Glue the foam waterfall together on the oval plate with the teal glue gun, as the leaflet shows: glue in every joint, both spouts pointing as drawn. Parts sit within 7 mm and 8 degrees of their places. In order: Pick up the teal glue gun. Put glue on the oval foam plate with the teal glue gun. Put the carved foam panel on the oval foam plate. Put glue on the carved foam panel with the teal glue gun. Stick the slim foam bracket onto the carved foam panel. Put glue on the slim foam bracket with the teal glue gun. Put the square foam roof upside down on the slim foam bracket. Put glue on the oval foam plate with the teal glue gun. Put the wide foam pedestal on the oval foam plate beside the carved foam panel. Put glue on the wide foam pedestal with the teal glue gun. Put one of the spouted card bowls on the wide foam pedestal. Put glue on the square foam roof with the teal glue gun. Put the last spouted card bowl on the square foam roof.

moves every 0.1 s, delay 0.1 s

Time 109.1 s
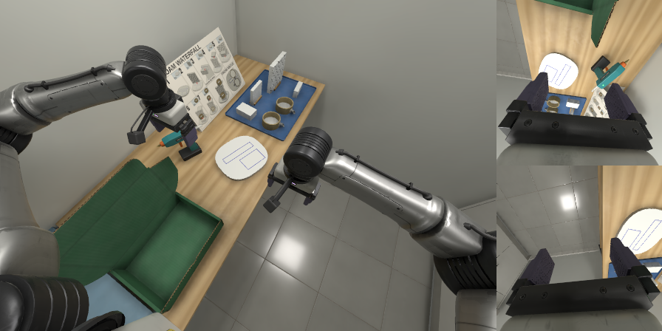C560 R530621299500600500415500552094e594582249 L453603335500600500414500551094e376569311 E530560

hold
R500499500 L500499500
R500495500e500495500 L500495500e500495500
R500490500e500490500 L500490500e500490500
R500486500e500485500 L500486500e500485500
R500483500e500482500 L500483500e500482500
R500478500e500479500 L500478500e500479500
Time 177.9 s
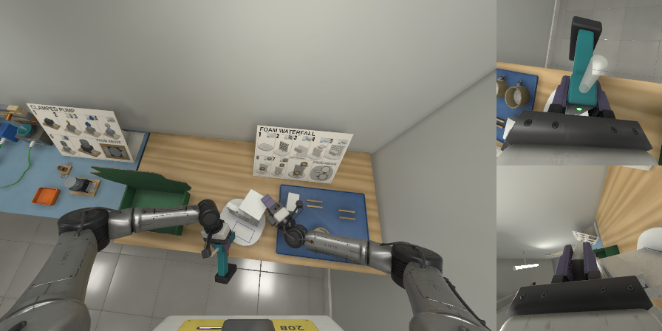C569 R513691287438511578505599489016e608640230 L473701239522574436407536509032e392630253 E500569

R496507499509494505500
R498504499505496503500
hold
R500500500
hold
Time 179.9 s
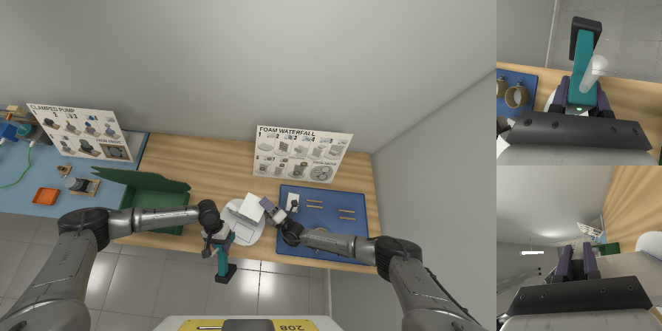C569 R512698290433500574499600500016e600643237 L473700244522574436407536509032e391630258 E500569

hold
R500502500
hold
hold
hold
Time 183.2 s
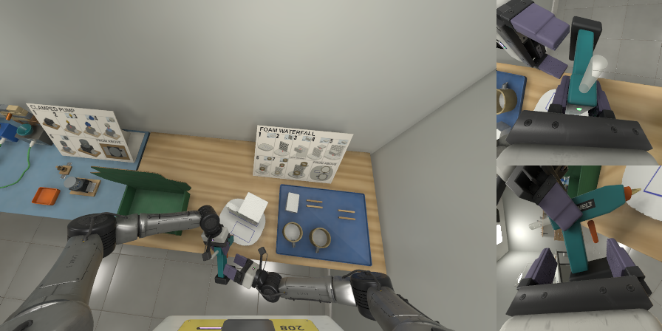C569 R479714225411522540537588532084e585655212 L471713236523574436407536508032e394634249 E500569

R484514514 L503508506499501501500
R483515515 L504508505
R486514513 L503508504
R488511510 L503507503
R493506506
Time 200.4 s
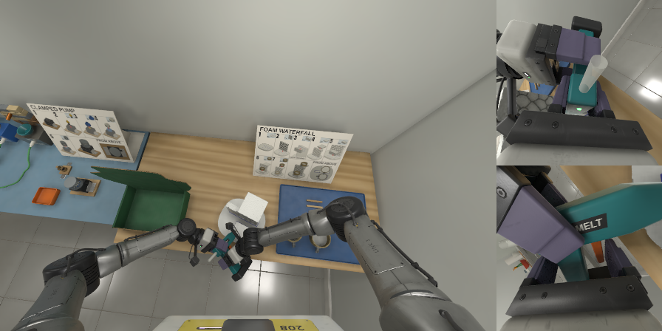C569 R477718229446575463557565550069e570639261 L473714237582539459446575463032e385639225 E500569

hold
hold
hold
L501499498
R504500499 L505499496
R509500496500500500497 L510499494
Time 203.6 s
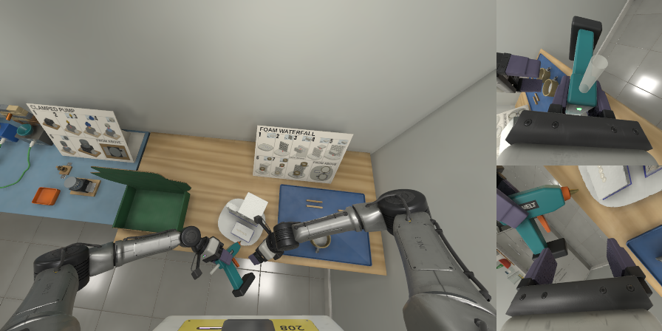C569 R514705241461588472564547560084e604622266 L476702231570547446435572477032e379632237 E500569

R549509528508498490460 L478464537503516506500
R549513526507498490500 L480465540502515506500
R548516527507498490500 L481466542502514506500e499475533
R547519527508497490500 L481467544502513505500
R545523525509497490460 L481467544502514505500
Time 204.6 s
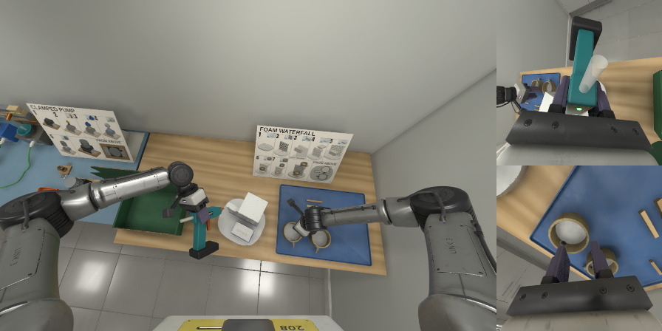C569 R556723262496600497567504574028e611616262 L456669266527564428420557521032e378609261 E500569

hold
L501499501
hold
R499502500
R500512500 L500499500499500501500
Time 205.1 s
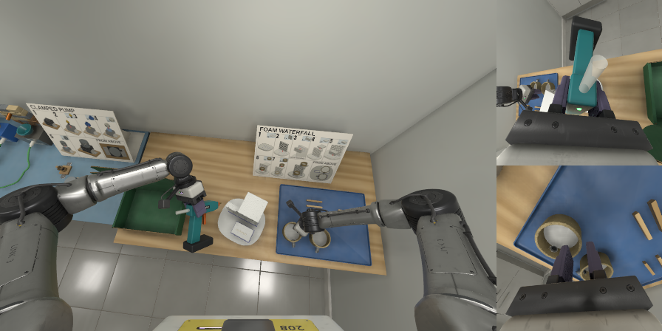C569 R557726266500600500567500574025e609617265 L454666273523565427421555525032e378608267 E500569

R500523500
R499528500
R499527500
R500523500
R500517500
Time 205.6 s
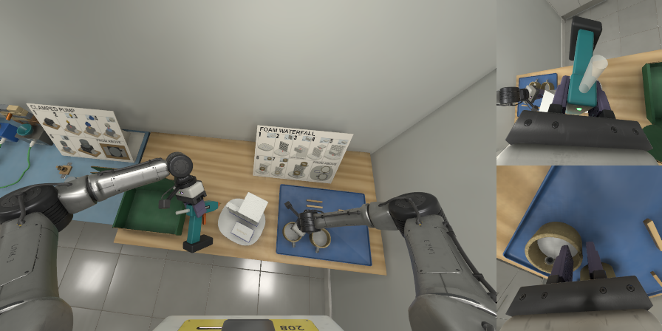C569 R557738263500600500566500575025e603625260 L454666268523565428420555524032e379608262 E500569

R500509500
hold
hold
R500500500500500500497
hold
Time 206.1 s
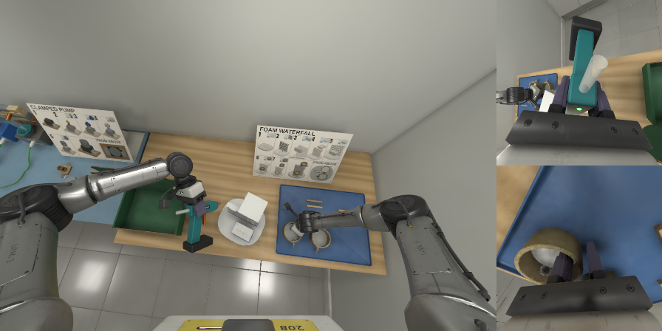C569 R557741266500600500567500574025e601626263 L454666273522565427420555525032e378608267 E500569

hold
hold
R500500500500500500497
hold
R500500500500500500497
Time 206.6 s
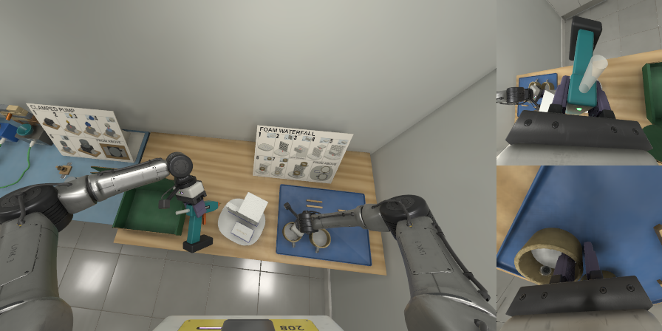C569 R557741263500600500566500575019e602626260 L454666268523565428420555524032e379608262 E500569

hold
R500500500500500500497
hold
R500500500500500500497
hold
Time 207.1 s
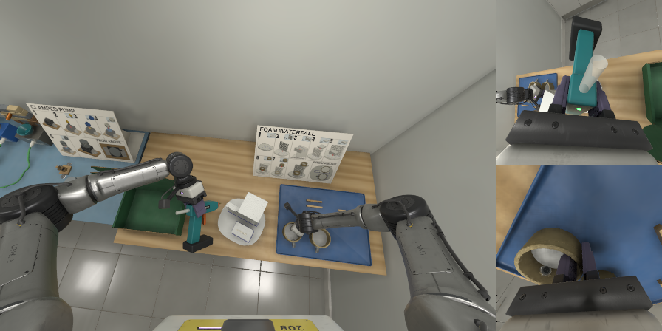C569 R557741263500600500566500575010e602626260 L454666268523565428420555524032e379608262 E500569

R500500500500500500497
hold
hold
hold
R500489500
R499479499500501500500
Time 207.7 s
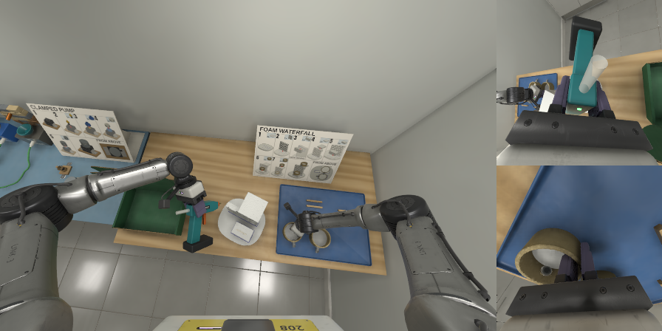C569 R557740262500600500566500575010e603626260 L454666268523565428420555524032e379608262 E500569

R496474495500506500500
R492476489499512500500
R487477484500516500500
R484477483500518500500
R480477482500519500500
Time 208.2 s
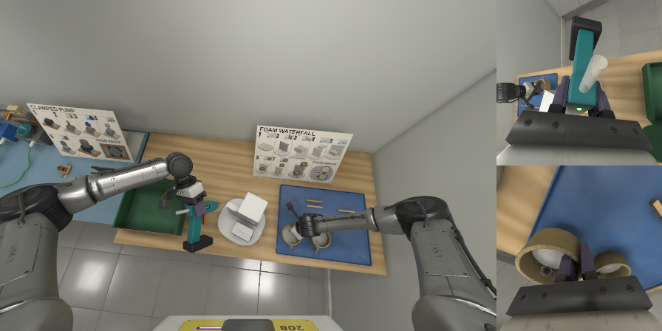C569 R553727257500600500581500559010e610622257 L454666268523565428420555524032e379608262 E500569

R478478483500520500500
R476480483500520500500
R474482483500519500500
R472483484500519500500
R471484485500519500500
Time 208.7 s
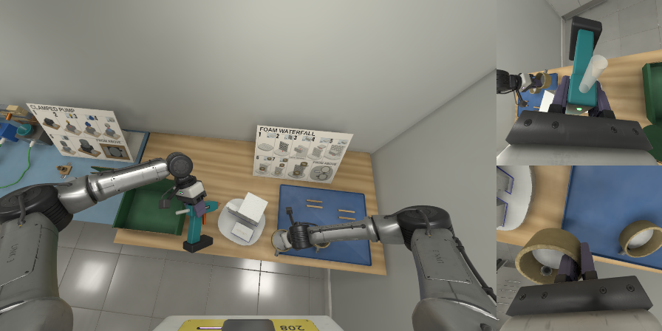C569 R539716252500600500596500527010e608626256 L454666273522565427420555525032e378608267 E500569

R470485486500519500500
R469487486500519500500
R468488488500520500500
R468489489500520500500
R469491490500519500500
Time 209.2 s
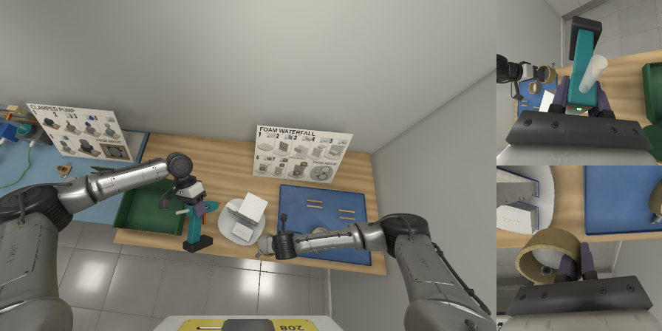C569 R524710242501600500600499493010e600636249 L454666268523565428420555524032e379608262 E500569

R470493491500519500500
R470495492500519500500
R470497494500519501500
R471499496500519501500
R473500497500519500500
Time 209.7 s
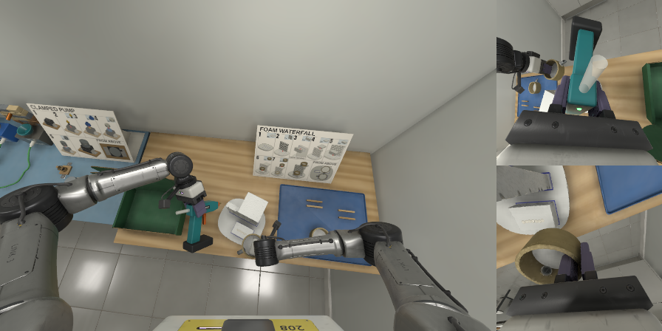C569 R510708238500600500593500463010e591643245 L454666268523565428420555524032e379608262 E500569

R475502498500519500500
R477504500500519500500
R480507502501520500500
R482508503501520500500
R484510505500519500500
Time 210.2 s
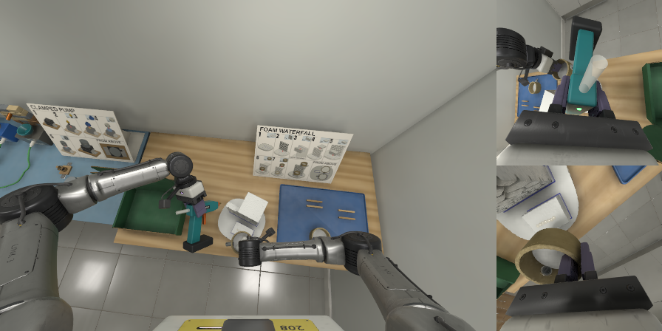C569 R497710238500600500572500430010e578651237 L454666268523565428420555524032e379608262 E500569

R487512507500519500500
R491515510500519500500
R494517510500519500500
R498517512501517500500
R500516512501515500500
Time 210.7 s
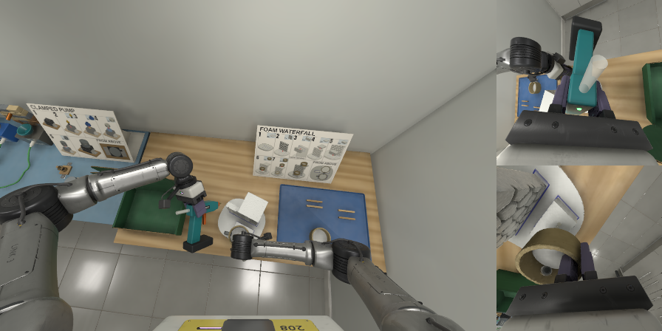C569 R493718243501600500545499411010e572654232 L454666268523565428420555524032e379608262 E500569

R502514511500513501500
R503512509500510501500
R503508505500506500500
hold
hold
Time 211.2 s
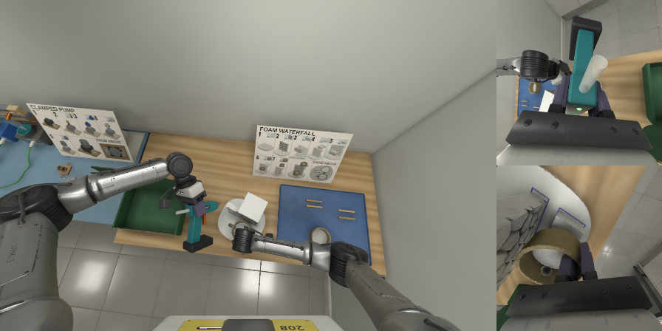C569 R494723250500600500530500405010e570654234 L454666273522565427420555525032e378608267 E500569

hold
R500504500
R500509500
R500512500
R500511500
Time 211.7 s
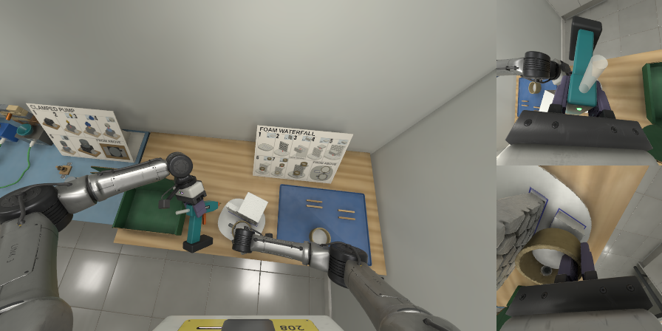C569 R494726250501600500530500405010e569655233 L454666273522565427420555525032e378608267 E500569

R499508500
R499506500
hold
R500502500500501500500
hold
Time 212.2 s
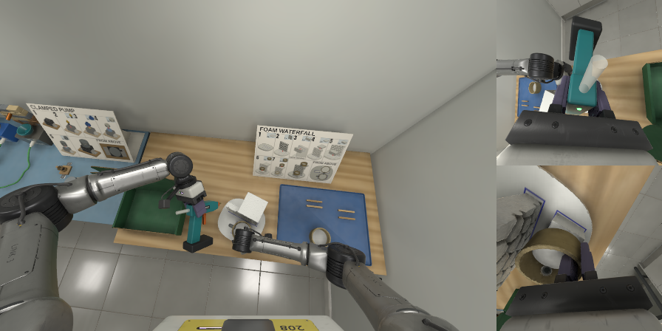C569 R493728250500600500530500405010e568655233 L454666273522565427420555525032e378608267 E500569

hold
R501502500500500500515
hold
hold
hold
hold
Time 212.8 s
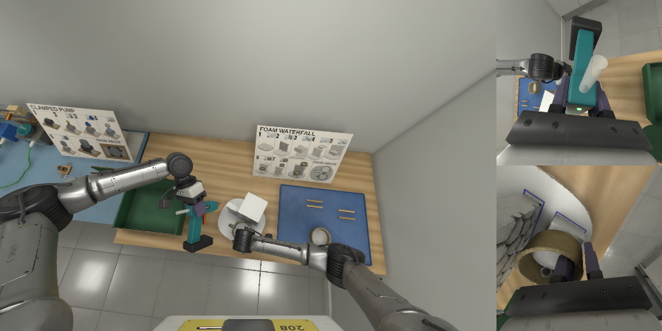C569 R494729246501600500531500405025e569655229 L454666268523565428420555524032e379608262 E500569

hold
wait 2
R500485500
R500470500501499500500
R499465502503496502500
R499468502505492504500
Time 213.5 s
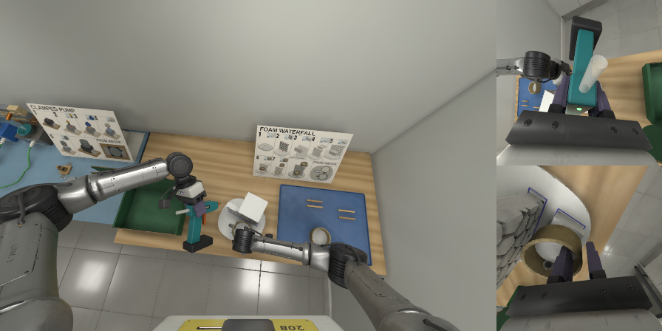C569 R494723246500600500531500405025e571655230 L454666268523565428420555524032e379608262 E500569

R499471502508489506500 L503500500
R499473502510486507500 L507501500
R498474503511485507500 L510501499
R497472504511485508500 L510501499
R496470504510485508500 L511501498
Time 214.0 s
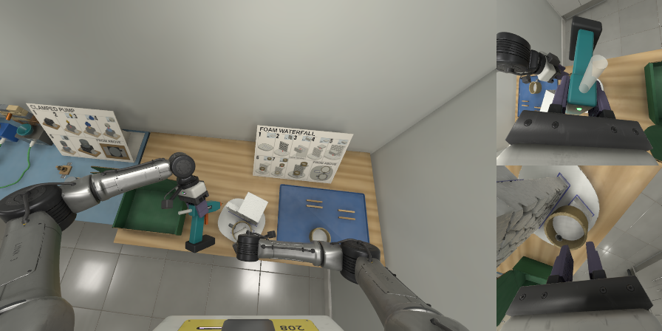C569 R492706252487598515550520415025e580651238 L457667273522565427420555525032e380609268 E500569

R497469505510485508540 L512501498
R496469505511485508540 L513500498
R496468505511485508540 L513500498
R495468504511485508540 L514500498e509502507
R495469506511485508540 L514501498
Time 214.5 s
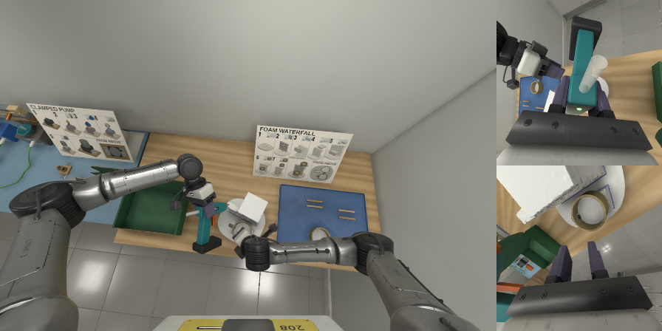C569 R491690250467591527566542438038e588646240 L464668267523565428420555524032e385611265 E500569

R495471505511485508540 L513501499
R494472506511485508532 L513501499
R494474505510485507500 L512501499
R493476506510485508500 L511502499
R493479506511485508500 L509503500
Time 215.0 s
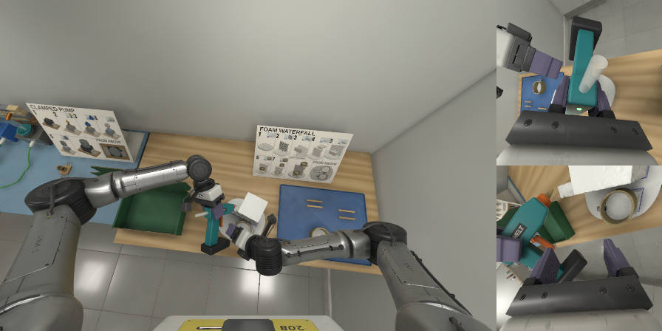C569 R488675257448579532572561466083e594640250 L470668271522565427420555525032e389613273 E500569

R493483505511485508500 L509503500
R492487505511485508500 L508503501
R493491506510485508500 L507503501
R493496505510486507500 L506504501
R492499505509487507500 L505504501
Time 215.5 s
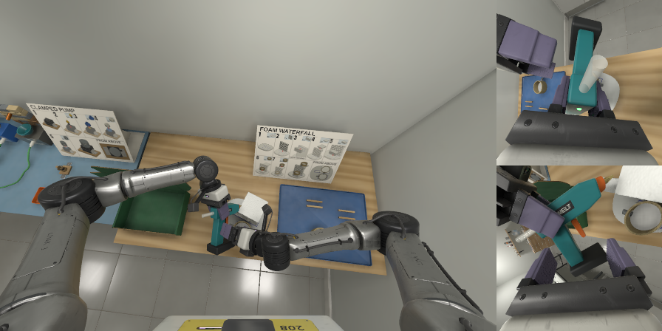C569 R484668255429564529567574498084e598634253 L475671266523565428420555524032e393615269 E500569

R493503504508488506500
R495505504507491505500 L501500501
R497503502504495503500
hold
hold
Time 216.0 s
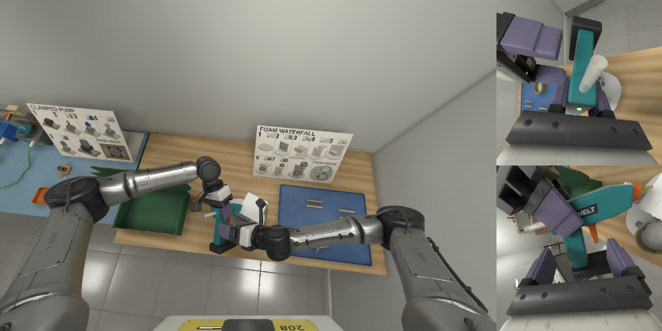C569 R482670257420555524559579517084e599633254 L476672267523565428420555524032e394616269 E500569

hold
R496509503 L502503501
R492517506 L505507503
R489522508 L506508504
R489521508 L506507504499499500500
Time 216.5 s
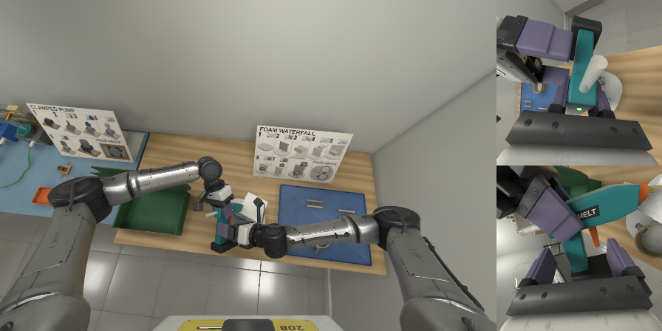C569 R479675259420555524559579517084e596635254 L477674268523565427420555524032e396617270 E500569

R490519508 L506506503
R491514506 L505506502
R495508504
L501501501
hold
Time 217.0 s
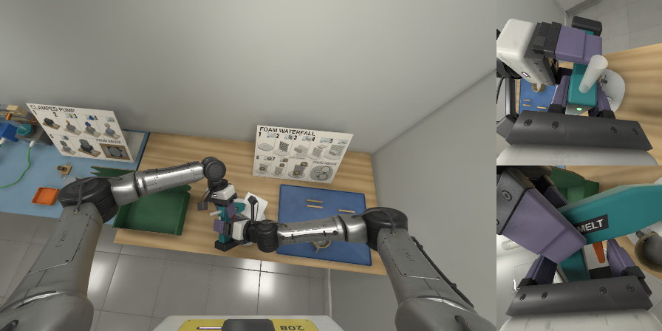C569 R475681261420555524559579517084e592637254 L479677269523565428420555523032e399619270 E500569

R500500500500500500465
hold
hold
hold
L500499500
R500499500
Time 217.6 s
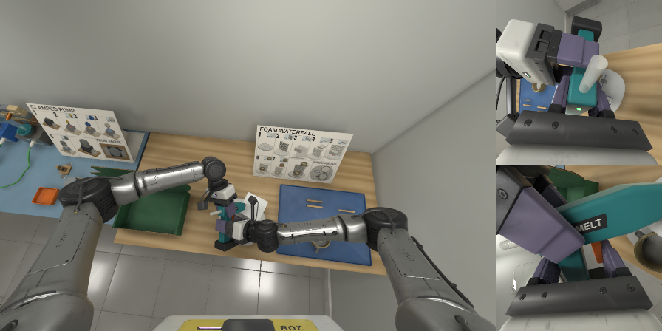C569 R476682261420555524560579517057e592637254 L479676269523565427420555524032e399619270 E500569

hold
hold
L501499499
R504500498 L504499497
R509500496 L509499495
R512500495 L512500493
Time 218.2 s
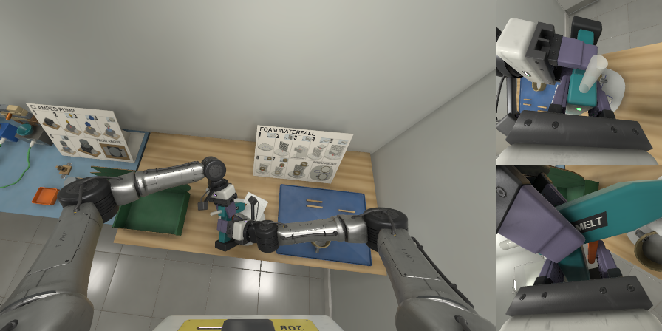C569 R476682261420555524559579517051e593637254 L480676269523565428420555524032e399619270 E500569

R512500495 L512499494
R511499495 L511499494
R511500495 L511499493
R511500495 L511500493
R511500495 L511500493
